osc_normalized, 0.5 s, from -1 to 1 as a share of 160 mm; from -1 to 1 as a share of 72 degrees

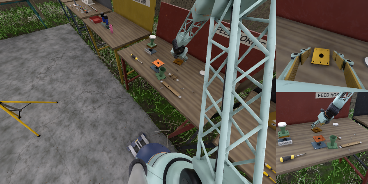R 1030 221 66, 67 -16 -73, -23 -97 0, 103. Camera 42 242 710, 49 25 -84, 45 -89 0

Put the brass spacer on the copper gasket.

[0.023, -0.003, -0.205, 0.000, 0.000, 0.000, -0.17]
